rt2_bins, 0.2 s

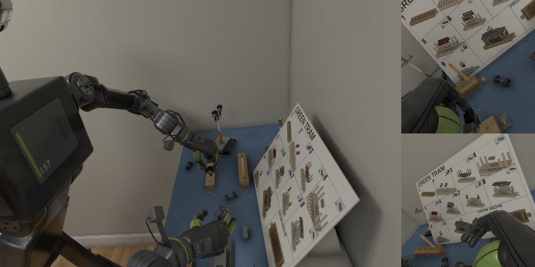R 462 -8 130, -5 94 -35, 100 5 0, 30, tips 15 24 124, 24 69 125, 6 69 126, -10 40 66, -21 39 59. L 414 254 66, 7 0 -100, -100 -7 -7, 3, tips 15 -34 125, 16 -59 126, 7 -44 70, -9 -40 62, -21 -39 56. Base. Camera 571 -480 635, -20 85 -49, 98 14 -14

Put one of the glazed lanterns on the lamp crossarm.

0 128 128 128 128 128 128 175 128 128 128 128 128 128 128 128 128 128 128 128 128 128 128 146 137 148 128 128 128 255 128 128 128 128 128 128 128 128 128 128 128 128 128 128 128 128 128 128
